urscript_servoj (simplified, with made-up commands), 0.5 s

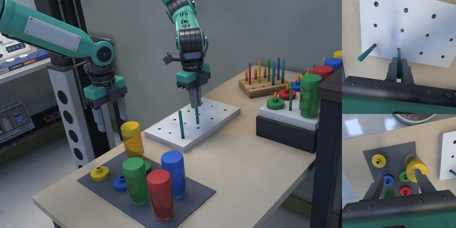R joints 70 51 -120 112 -125 55 -100, 414 -270 154, 1 0 -100, 8 100 0, 70. L joints 28 6 -54 77 26 -90 45, 518 -6 114, 0 0 -100, 8 100 0, 9. Torso joints 925. Base. Camera 1153 -836 626, -60 66 -46, 78 62 -11
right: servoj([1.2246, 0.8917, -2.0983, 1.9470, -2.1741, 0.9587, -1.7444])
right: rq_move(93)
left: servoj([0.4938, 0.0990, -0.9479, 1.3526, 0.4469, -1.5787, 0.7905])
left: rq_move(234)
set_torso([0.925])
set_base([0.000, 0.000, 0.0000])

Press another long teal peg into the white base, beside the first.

right: servoj([1.2248, 0.8910, -2.0982, 1.9458, -2.1727, 0.9584, -1.7455])
left: servoj([0.4847, 0.0844, -0.9541, 1.2737, 0.4344, -1.5081, 0.7691])
left: rq_move(255)
